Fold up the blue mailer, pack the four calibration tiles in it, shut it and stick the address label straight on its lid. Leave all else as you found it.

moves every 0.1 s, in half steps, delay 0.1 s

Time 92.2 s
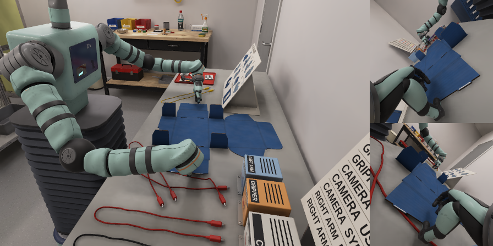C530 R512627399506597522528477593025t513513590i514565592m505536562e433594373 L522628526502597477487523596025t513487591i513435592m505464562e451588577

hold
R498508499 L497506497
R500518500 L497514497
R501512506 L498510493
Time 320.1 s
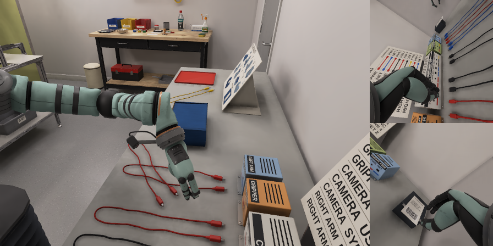C530 R470586153526596493593473477022t513522604i518557605m503557605e375561200 L507595340525597496459514590000t512467604i518460605m504458605e445578419

Lt500496499
hold
hold
hold
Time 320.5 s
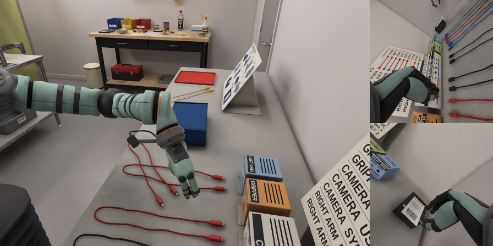C530 R470586154526596493593473477022t513522604i518557605m503557605e375561200 L507595341525597496459514590000t511466604i518460605m504458605e445578419

hold
hold
Lt501497499
hold
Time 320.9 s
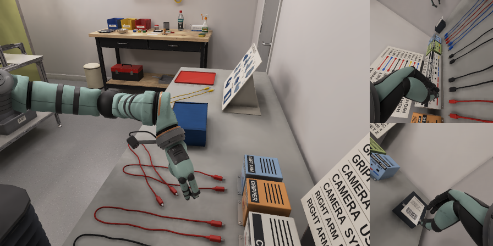C530 R470586154526596493593473477022t513522604i518557605m503557605e375561200 L507595340525597496459514590000t511466604i518460605m504458605e445578419

hold
R497508503498500490500
R499522504495500478500
R499540504492498462500
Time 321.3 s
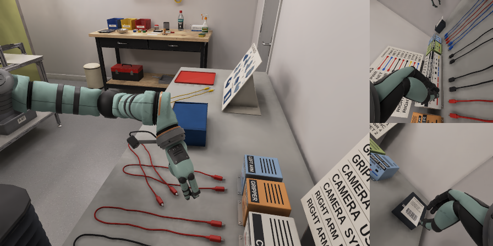C530 R470588154531595492592468477022t513522604i518557605m503557605e374562200 L507596340525597496459514590000t511467604i518460605m504458605e445578419

R501554506489496450500
R500560503488498444500
R500562500488500444500 Li501499500
R501558498487500443500
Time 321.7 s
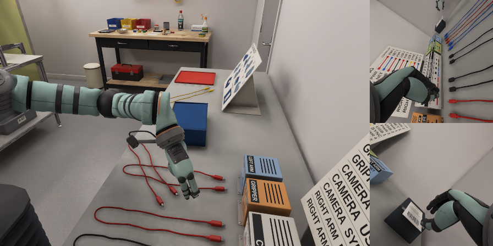C530 R471599154563577486575436483022t513522604i518557605m503557605e366581203 L507595340525597496459514590000t511467604i518460605m504458605e445578419

R506554499485500445500
R524550499490500458500
R544540500494500475500
R548522500497500487500 Li500499500
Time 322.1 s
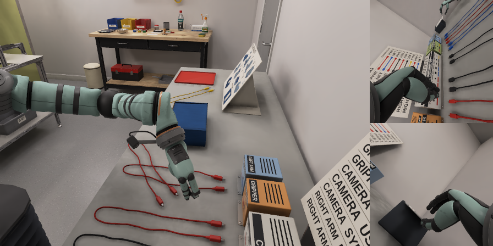C530 R475610152585550481549413489022t513522604i518557605m503557605e380606218 L507595340525597496459514590000t511467604i519460605m504458605e445578418

R540506499t500502500i500499500m500498500
R521496499t500505500i500496500m500495500
hold
Rt500504500i500495500m500495500
